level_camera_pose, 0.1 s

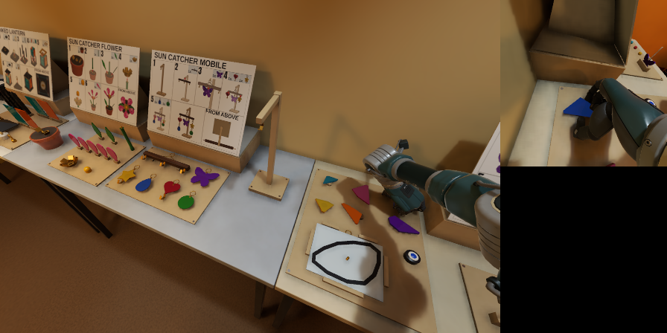R 490 570 406, 23 94 26, 71 2 -70, 21, tips 16 21 106, 17 69 107, 6 44 73, -10 40 65, -21 39 59. Base. Camera 570, 0 70 71, 100 0 0
R622643351523594526571502430021t500500500i500500500m500500500r500500500l500500500 B500500500

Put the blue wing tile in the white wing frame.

R623641351523594526571502430016t501504500i500496501m500500501r500500501l500500501
